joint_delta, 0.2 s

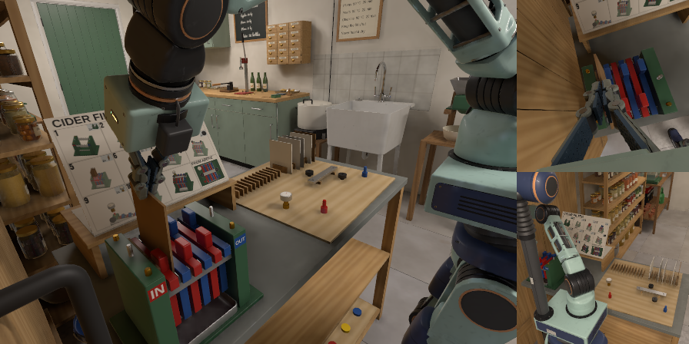R joints -55 47 28 70 -60 70 100, 395 567 314, 59 -3 -81, -3 -100 1, 3. Torso joints 445. Base. Camera -2 723 486, 65 -66 -38, -72 -69 -4

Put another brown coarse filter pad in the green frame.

R506503501509502487500497
